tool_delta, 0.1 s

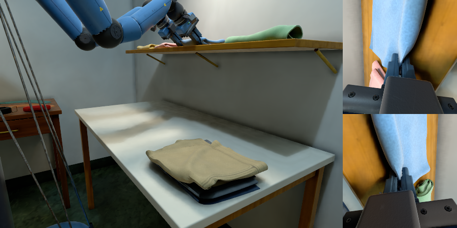R 130 -73 1058, 65 64 41, 54 -77 35, 10. L 47 -73 1187, 64 65 41, -54 76 -35, 9. Base. Camera 350, 0 25 97, 100 0 0

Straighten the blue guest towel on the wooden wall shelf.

R501499501504500500497 L500501499496500500498 B500500500
